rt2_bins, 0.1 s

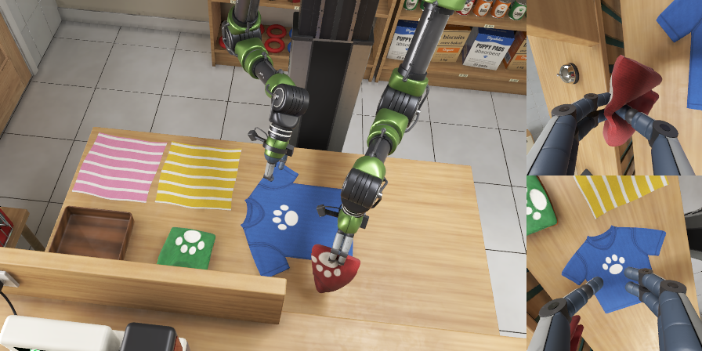R 336 -151 232, -1 0 -100, -94 34 0, 29, tips 0 -24 146, 12 22 147, -12 22 147. L 591 22 235, 56 -16 -82, -78 23 -58, 1, tips 0 8 142, 12 -11 145, -12 -9 144. Base. Camera 1111 -173 1356, -56 -1 -83, -7 100 4

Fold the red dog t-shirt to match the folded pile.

0 128 128 128 128 128 128 197 128 128 128 128 128 128 128 128 128 129 120 129 128 128 133 255 128 128 128 128 128 128 128 128 128 128 128 128
